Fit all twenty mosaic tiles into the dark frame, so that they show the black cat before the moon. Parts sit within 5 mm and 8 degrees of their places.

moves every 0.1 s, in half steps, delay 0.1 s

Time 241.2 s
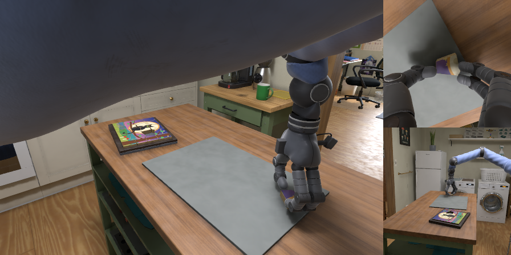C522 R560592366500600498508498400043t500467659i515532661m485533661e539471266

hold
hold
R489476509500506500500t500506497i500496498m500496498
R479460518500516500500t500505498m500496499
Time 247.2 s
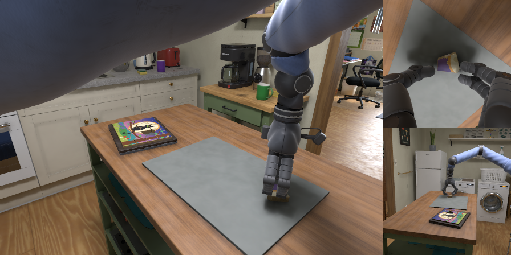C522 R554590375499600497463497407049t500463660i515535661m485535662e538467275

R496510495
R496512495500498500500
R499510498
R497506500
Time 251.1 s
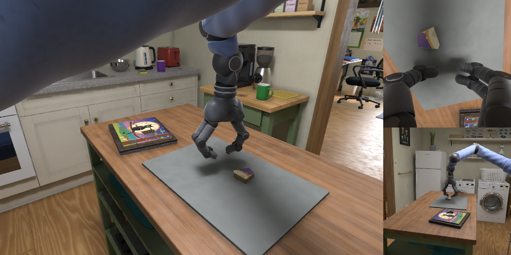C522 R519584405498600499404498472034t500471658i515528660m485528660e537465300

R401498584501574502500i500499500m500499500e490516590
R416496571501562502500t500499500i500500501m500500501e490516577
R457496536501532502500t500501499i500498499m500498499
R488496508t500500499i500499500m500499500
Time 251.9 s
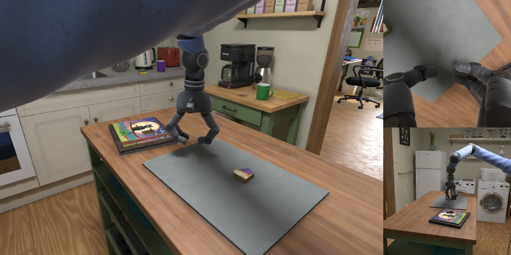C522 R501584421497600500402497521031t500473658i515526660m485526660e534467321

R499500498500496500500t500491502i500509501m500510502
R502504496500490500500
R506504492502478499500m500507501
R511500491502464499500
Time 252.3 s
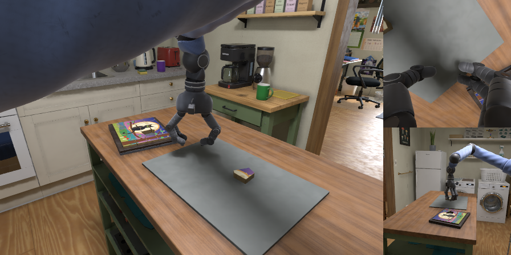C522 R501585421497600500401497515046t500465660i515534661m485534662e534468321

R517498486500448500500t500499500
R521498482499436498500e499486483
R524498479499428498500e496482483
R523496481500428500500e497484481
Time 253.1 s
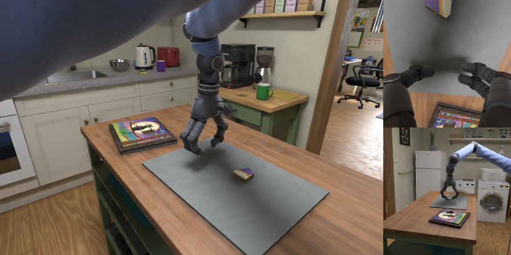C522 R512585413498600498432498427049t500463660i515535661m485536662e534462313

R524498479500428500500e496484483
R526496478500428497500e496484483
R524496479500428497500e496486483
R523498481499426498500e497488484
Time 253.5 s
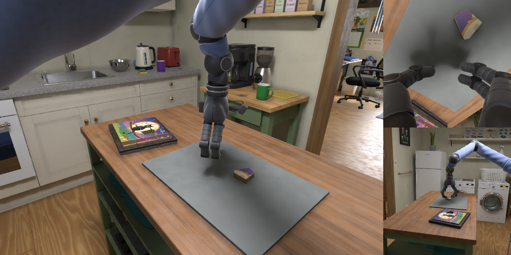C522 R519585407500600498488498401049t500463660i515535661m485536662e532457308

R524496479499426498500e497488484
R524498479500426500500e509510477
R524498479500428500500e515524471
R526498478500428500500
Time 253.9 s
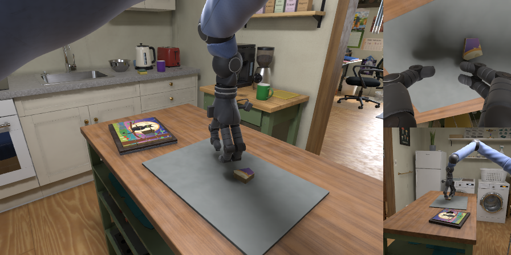C522 R524585403500600498536498407049t500463660i515535661m485536662e532456305

R524496479499428498500
R523496481500426497500e511512475
R523498481500426497500e517524470
R526502478500428500500
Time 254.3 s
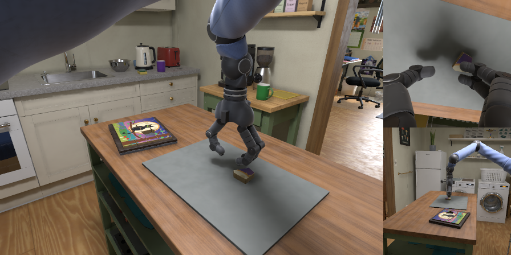C522 R530585399502600499580498439049t500463660i515535661m485536662e534458299

R523506481500434500500
R517506486499446498500
R511508491499460498500
R508510494500474500500
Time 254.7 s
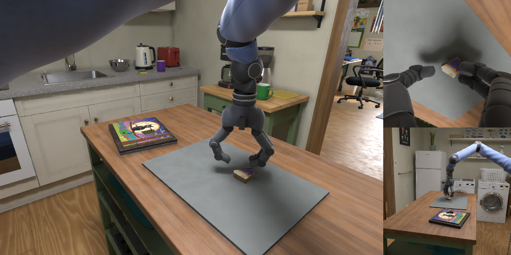C522 R535587395502600499598498481049t500463660i515535661m485536662e535460294

R503508495500488500500
R500506497
R497504500
R496502501502500499500
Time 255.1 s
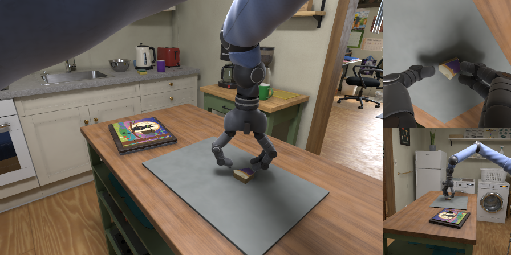C522 R536589394502600499599498490049t500463660i515535661m485536662e535460293

R496500501
hold
hold
R500500497
R502502496499502498500
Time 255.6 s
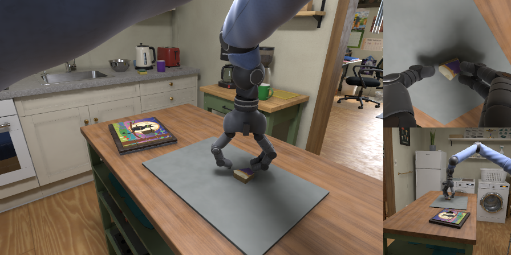C522 R536590394502600500599498490049t500463660i515535661m485536662e536461293

R502504496
R500508497
R499510498
R499510498e503506503
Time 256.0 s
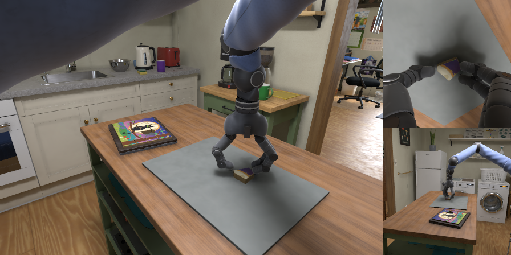C522 R537592393503600500599497489049t500463660i515535661m485536662e536462293

R497508500
hold
R497502500
Rt500504499i500496500m500496499
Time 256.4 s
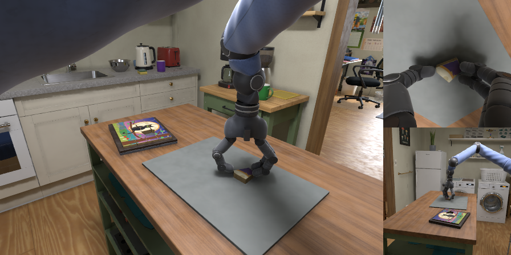C522 R537593393503600500599497489049t500463660i515535661m485536662e536462294

Rt500505499i500495500m500495499
Rt500504499i500495500
Rt500498500i500495500m500496499
Ri500495500m500499499
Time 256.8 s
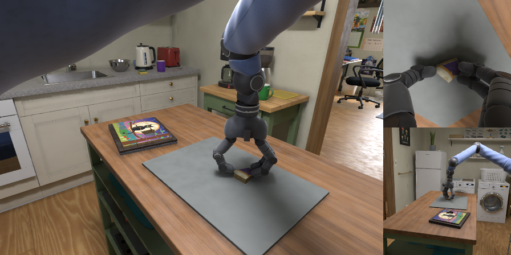C522 R537593393503600500599497489043t500466659i515532660m485532661e536462294

Rt500503499i500501500
Rt500506498i500501500m500498499
Rt500508498i500499500m500497499
Rm500495499
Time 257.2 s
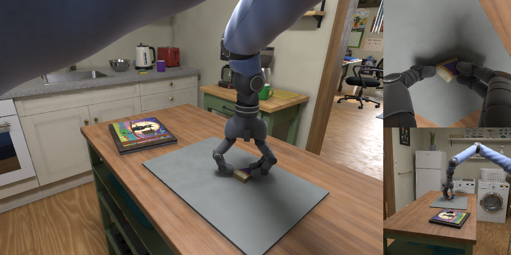C522 R537594393503600500599497489041t500466659i515529659m485532660e536462294

Rm500494498
R497496500m500493498
Ri500499500
Rt500503499m500495499
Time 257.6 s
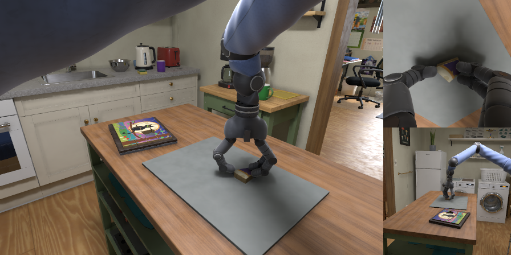C522 R537594393503600500599497489037t500469659i515527659m485531660e536462294

R498494501i500501500m500500501
hold
R496492501t500500501i500499501m500500501
R496492501t500500501m500499500
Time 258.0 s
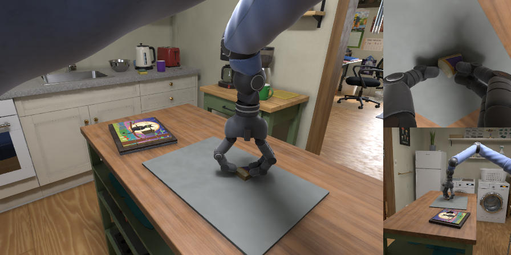C522 R537593393503600500599497489032t500472658i515527659m485527660e536462294

R497492500i500499501
hold
hold
hold
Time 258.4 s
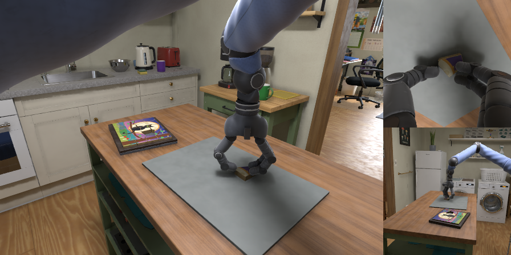C522 R537592393503600500599497489031t500472659i515526660m485526660e536462293

hold
R497492500t500498500i500502500m500502500
R497486500t500491502i500510503m500510503
R497484500t500489505i500511506m500512506
R497488500i500509505m500509505
R497492500t500496502
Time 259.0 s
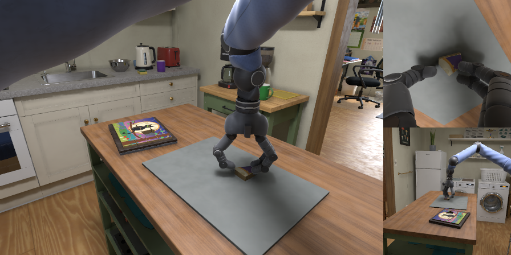C522 R537591393503600500599497489046t500465661i515534663m485534663e536461293

hold
hold
hold
Rt500499501
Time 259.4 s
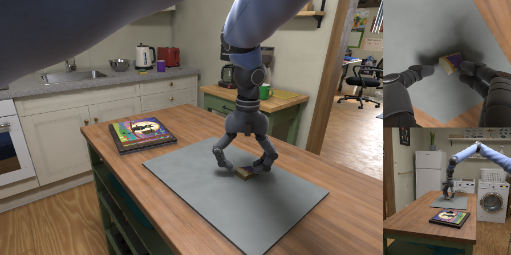C522 R537590393503600500599497489054t500461663i515538666m485538666e535460293

hold
R497496500t500502498i500497496m500498496
R498486501500506500500t500502500i500499500m500499500
R498476501500516500500t500504499i500498500m500498500
R498476501500530500500t500501498i500501500m500500499
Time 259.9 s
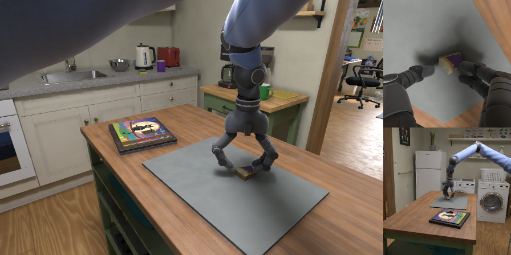C522 R537589393503600500599497487051t500462663i515536664m485536664e535460292

R498480501500542500500t500501500i500498498m500498498
R500488503500558500500t500502500i500497498m500497498
R501492504500570500500t500499499i500500497m500500498e507512505
R501496504500572500500t500499500i500501500m500501500e507514505
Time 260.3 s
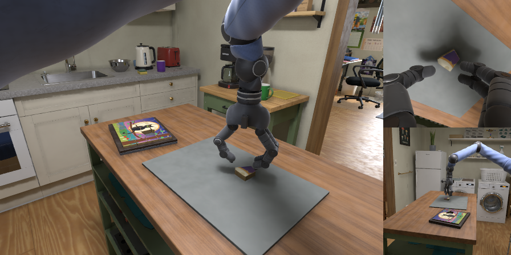C522 R538585394502600499590497456048t500464662i515535663m485535663e536461292

R498496504500574500500t500501499i500499500m500499500
R500498503500576500500t500500499i500501500m500501500
R501498504500576500500i500500499e508518504
R503498503500572500500t500499499m500501499
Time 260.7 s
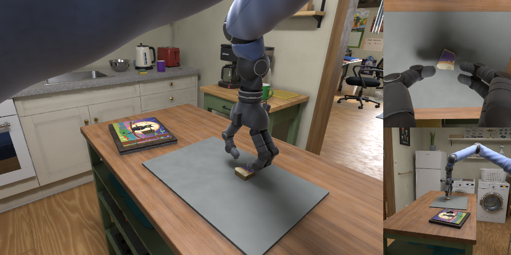C522 R538585394501600498552498415047t500464661i515535662m485535662e537464292

R500498503500574500500
R500498503500576500500
R503496503500576500500e507516502
R503496503500574500500
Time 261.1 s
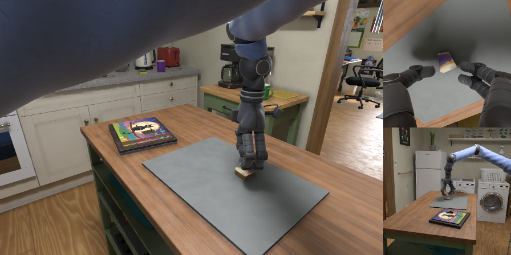C522 R539585395500600497499497400049t500464660i515535662m485535661e539468293

R500496503500574500500
R500498503500574500500e498498501
R500498503500574500500e494486502
R500498503500574500500
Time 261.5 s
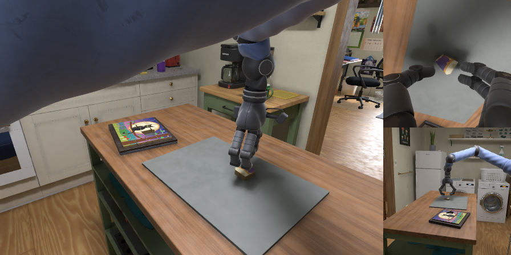C522 R540585396498600498445497416049t500464660i515535662m485535661e539469293

R501504502500574500500e509520495
R503508503500562500500
R500506503500550500500
R498508501500534500500
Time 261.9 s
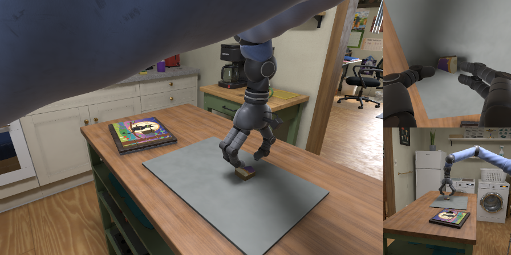C522 R541586396498600499410497456049t500464660i515535662m485535661e540470292

R498510501500520500500
R497508503500510500500
R496506501
R497504500
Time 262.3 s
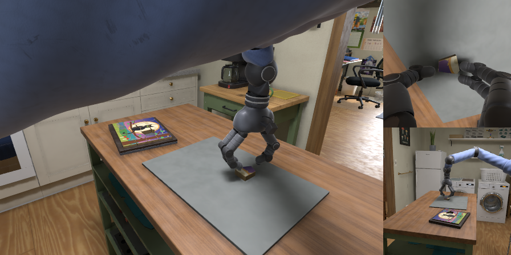C522 R541589397497600499404497473049t500464660i515535662m485535661e541473292

hold
R497498500
hold
hold
R494500502t500499501i500502502m500501502
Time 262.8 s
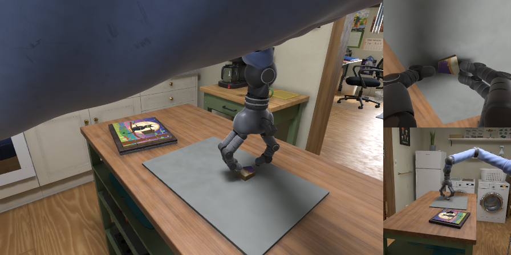C522 R541590396497600499404497473049t500464660i515535662m485535661e541474292

R491502505
R491506505m500501502
R493508504
R496510501
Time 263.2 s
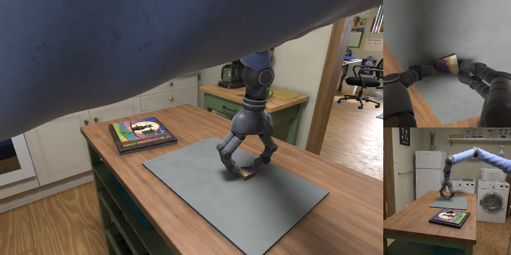C522 R540591397497600499404497473052t500463661i515537663m485537663e541474293

R497510500e503508503
R497508500e501504502
R497502500502500499500
hold
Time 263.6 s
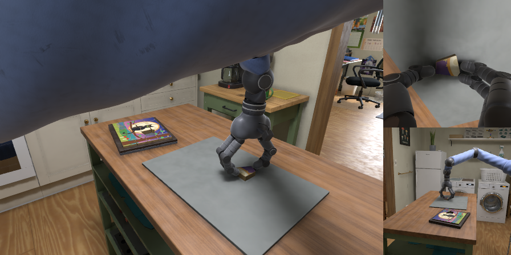C522 R540594397497600499404497473052t500463661i515537663m485537664e542475294

R497498500
hold
Rt500506498i500491497m500492497
Ri500489497m500489497
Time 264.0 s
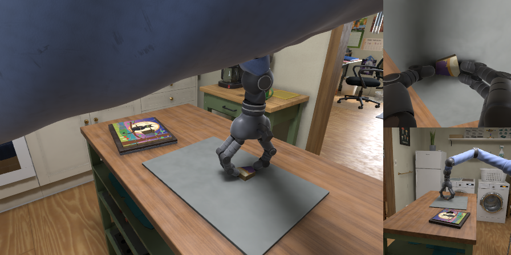C522 R540594397498600499404497473049t500464661i515535663m485535663e542475293

Rt500504498i500491497m500491497
Rt500498500i500505501m500503500
Rt500501500i500504501m500503500
Rt500502500i500503500m500502500
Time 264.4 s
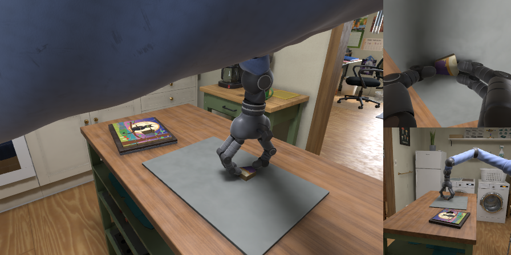C522 R540594397498600499404498473044t500465659i515532662m485532662e542475293

Rt500502499
R497494500t500503498i500497497m500497497
hold
Rt500503499i500497498m500496498
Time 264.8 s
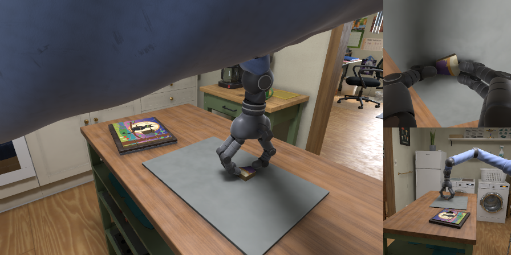C522 R540594397498600499404498473043t500467659i515532660m485533661e542475293

R497494503t500505499i500497499m500495499
Rt500506498i500496499
R497494500
R497492500
